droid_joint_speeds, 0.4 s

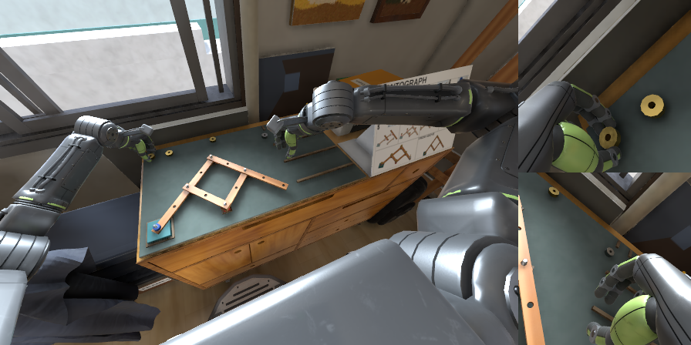R joints 115 68 -108 134 65 -73 71, 417 -239 135, 0 0 -100, 100 -1 0, 30, tips 15 24 124, 24 69 126, 6 69 125, -10 41 66, -21 39 59. L joints 65 27 -55 66 48 -65 21, 672 188 27, 0 0 -100, -98 17 0, 20, tips 15 -29 124, 24 -63 126, 7 -63 125, -10 -40 59, -21 -40 53. Torso joints 353. Base. Head -21 51. Camera 93 -29 495, 58 -23 -78, -36 -93 0

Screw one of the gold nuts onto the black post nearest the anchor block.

[0.00, 0.00, 0.00, 0.00, 0.00, 0.00, 0.00, 0.69, 0.000, 0.000, 0.000, 0.000, 0.000, 0.000, 0.000, 0.000, 0.000, 0.000, 0.000, 0.000, 0.000, 0.000, 0.000, 0.01, 0.05, 0.01, 0.20, -0.01, -0.13, 0.09, 0.95, 0.000, 0.000, 0.000, 0.000, 0.000, 0.000, 0.000, 0.000, 0.000, 0.000, -0.001, -0.003, -0.001, -0.003, -0.003, 0.000, 0.000, 0.000, 0.000, 0.00, 0.00]
